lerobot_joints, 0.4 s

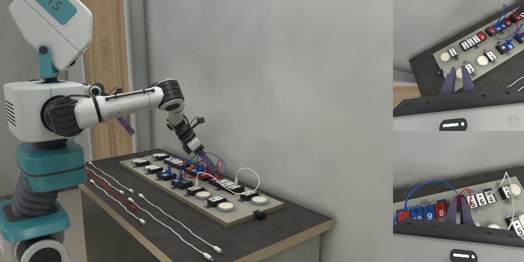R joints 100 14 -123 80 66 -63 101, 646 -142 78, 54 -23 -81, -39 -92 1, 11. L joints 113 83 -113 117 86 -55 13, 501 338 179, 53 -23 -82, -39 -92 0, 19. Torso joints 355. Base. Camera -234 -1322 554, 55 81 -21, 82 -56 -3
{"right_j1.pos": 100.2, "right_j2.pos": 14.3, "right_j3.pos": -123.4, "right_j4.pos": 80.5, "right_j5.pos": 65.7, "right_j6.pos": -63.2, "right_j7.pos": 101.1, "right_grip.pos": 8, "left_j1.pos": 113.2, "left_j2.pos": 83.0, "left_j3.pos": -112.6, "left_j4.pos": 117.2, "left_j5.pos": 85.7, "left_j6.pos": -54.8, "left_j7.pos": 12.7, "left_grip.pos": 15, "t1.pos": 355.2, "forward.pos": 0.0, "left.pos": 0.0, "turn_left.pos": 0.0}

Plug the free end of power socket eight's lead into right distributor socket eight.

{"right_j1.pos": 99.7, "right_j2.pos": 15.0, "right_j3.pos": -123.4, "right_j4.pos": 81.0, "right_j5.pos": 64.7, "right_j6.pos": -62.9, "right_j7.pos": 101.5, "right_grip.pos": 0, "left_j1.pos": 113.2, "left_j2.pos": 83.0, "left_j3.pos": -112.6, "left_j4.pos": 117.2, "left_j5.pos": 85.7, "left_j6.pos": -54.8, "left_j7.pos": 12.7, "left_grip.pos": 15, "t1.pos": 355.3, "forward.pos": 0.0, "left.pos": 0.0, "turn_left.pos": 0.0}
